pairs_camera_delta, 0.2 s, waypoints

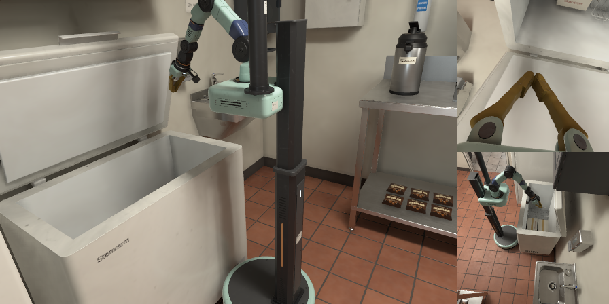R -244 -283 1374, -40 61 68, -65 34 -68, 0. Camera 1356, -6 -91 -40

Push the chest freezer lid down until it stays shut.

position x=-12 y=-50 z=-23 rotation rx=+3.2 ry=-2.6 rz=+3.0
